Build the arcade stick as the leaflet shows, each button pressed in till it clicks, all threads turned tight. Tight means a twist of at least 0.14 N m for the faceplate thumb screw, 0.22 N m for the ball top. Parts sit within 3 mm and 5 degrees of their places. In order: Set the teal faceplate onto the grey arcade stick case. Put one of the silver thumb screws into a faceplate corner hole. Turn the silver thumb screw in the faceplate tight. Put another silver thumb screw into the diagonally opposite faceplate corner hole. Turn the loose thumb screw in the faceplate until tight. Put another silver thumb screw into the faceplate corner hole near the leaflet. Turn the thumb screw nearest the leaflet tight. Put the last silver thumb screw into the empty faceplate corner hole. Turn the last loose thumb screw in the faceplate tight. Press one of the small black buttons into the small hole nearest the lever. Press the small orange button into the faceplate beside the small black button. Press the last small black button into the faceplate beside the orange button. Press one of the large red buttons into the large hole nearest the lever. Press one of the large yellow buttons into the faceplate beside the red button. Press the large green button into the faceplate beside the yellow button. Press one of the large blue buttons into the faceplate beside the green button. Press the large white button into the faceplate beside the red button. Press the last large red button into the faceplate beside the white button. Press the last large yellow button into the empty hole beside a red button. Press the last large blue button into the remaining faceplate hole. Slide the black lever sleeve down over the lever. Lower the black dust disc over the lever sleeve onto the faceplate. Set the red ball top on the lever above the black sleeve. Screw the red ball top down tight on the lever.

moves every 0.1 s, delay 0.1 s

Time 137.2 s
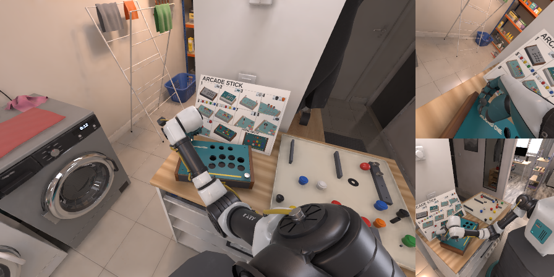C543 R482633390498600500507501600012t516534624i524561625m506562626r490540559l479539554e515622302 E462542

R500498498499556498500t499513495r500501498l500501498
R500498498499556498500
R500498498500545499500
R500498498500525499500r499501499l500501499
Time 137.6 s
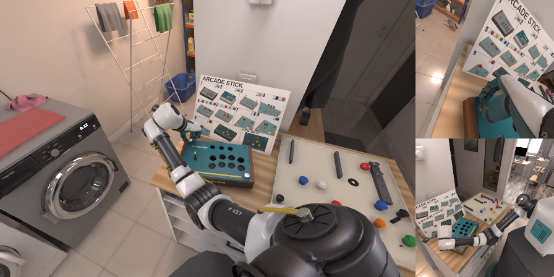C544 R482633390499600500573501568012t516534623i524561625m506562626r491541557l479540552e500615304 E462542

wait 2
Rr500502499l500501500
Rt500510497i499495498m500494497r500501499
R500498497499498500500t500503499i500498499m500498499r500500499
R500498497499493500500t500499500i500501500m500501500r500499500l500499500
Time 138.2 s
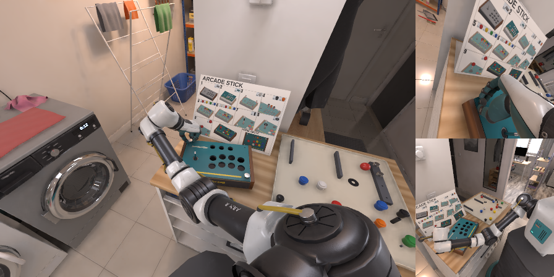C544 R482633390500600501582500558012t515533623i524561625m506562626r490543556l478542551e496611307 E462542

R500498497499476500500t500497500i500503500m500503500
R501498497499458500500t499495500i500505500m500505500
R501499498499446500500
R501499499500444500500t500498500
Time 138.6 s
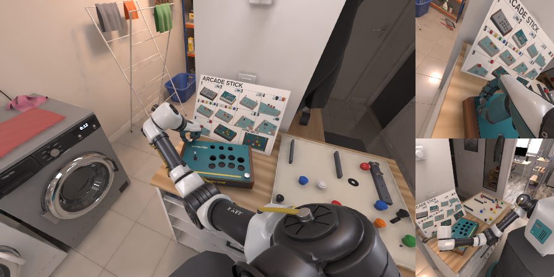C543 R482633389500600499562501579019t516531624i524565625m506565626r490542556l478541551e500616304 E462542

R500499499500444501500t500499500m500502500r500499502l501500501
R500498499500444501500t500499500i499501500r500499506l501500503
R500498499500444501500t500498501r500499505l501498504
R500498499500444501500m500500499l500499505
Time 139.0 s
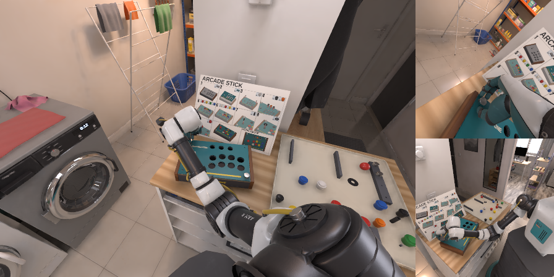C543 R482633390500600499491501600024t515528623i524567625m506568626r490541558l478541552e516622303 E462542

R500498499500444501500m500499500r500500502
R500498499500444501500t500499500r500500502l500500503
R501498499499445501500r500500502
R501498500499445502500t500505500i500496500m500495500r500500504l501500503
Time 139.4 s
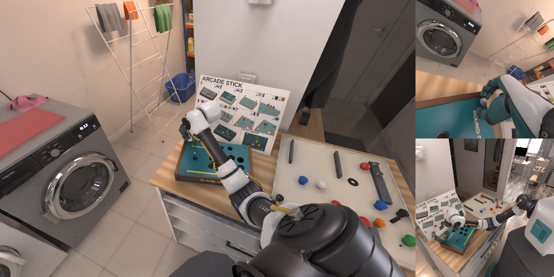C543 R482633390501600500425501566026t515526624i523567625m506568626r490540562l478539557e533619311 E462542

R500497500499445502500t500505500m500494499
R500497500499448502500i500496500
R499496499499466501500t500504500i500496500m500495500
R499497498500491501500t500504500i500496500m501500500
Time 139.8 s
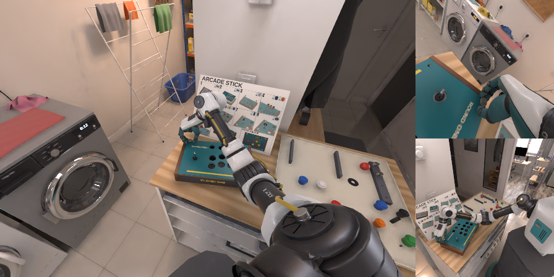C544 R482633390500600500400500499018t515530624i523564625m506563625r490540566l479539560e533608322 E462542

R501498497500521500500t500503499i500499500m500499500l500500499
R501498497500542500500t501510497i500497499m500497498r500500497l500500498
R500498497500553500500t502515494i499494497m499492496l500500497
R499498498500556500500t502514495r500500497
